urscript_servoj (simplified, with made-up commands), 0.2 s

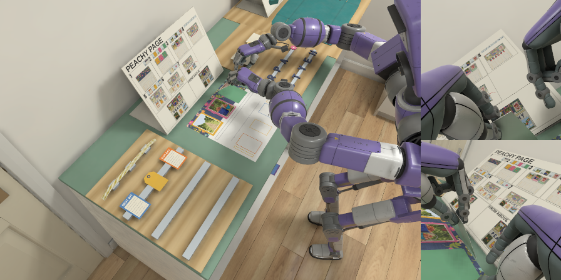R joints 62 66 -27 92 96 -38 -17, 600 -324 64, 31 34 -89, 86 31 41, 9, tips 15 29 124, 15 63 126, 6 44 75, -10 40 66. L joints 116 -5 -108 79 -2 -60 106, 623 -234 85, 64 -29 -71, -65 29 -70, 0, tips 15 -41 125, 24 -53 126, 6 -54 126, -10 -41 61. Torso joints 363. Base. Camera 581 652 947, 8 -56 -82, -99 -15 0
right: servoj([1.0855, 1.1519, -0.4758, 1.6110, 1.6732, -0.6703, -0.2991])
right: rq_move(230)
right: set_thumb([0.015, 0.029, 0.124])
right: set_index([0.015, 0.063, 0.126])
right: set_middle([0.006, 0.044, 0.075])
right: set_ring([-0.010, 0.040, 0.066])
left: servoj([2.0316, -0.0877, -1.8821, 1.3786, -0.0369, -1.0396, 1.8487])
left: rq_move(255)
left: set_thumb([0.015, -0.041, 0.125])
left: set_index([0.024, -0.053, 0.126])
left: set_middle([0.006, -0.054, 0.126])
left: set_ring([-0.010, -0.041, 0.061])
set_torso([0.363])
set_base([0.000, 0.000, 0.0000])

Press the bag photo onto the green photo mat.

right: servoj([1.0856, 1.1523, -0.4753, 1.6121, 1.6739, -0.6701, -0.2986])
right: rq_move(228)
right: set_index([0.015, 0.064, 0.126])
right: set_middle([0.006, 0.043, 0.075])
left: servoj([1.9686, -0.1369, -1.8312, 1.3199, -0.0727, -1.0436, 1.7972])
left: set_thumb([0.016, -0.048, 0.123])
left: set_index([0.023, -0.049, 0.124])
left: set_middle([0.006, -0.050, 0.124])
set_base([0.000, 0.000, 0.0003])
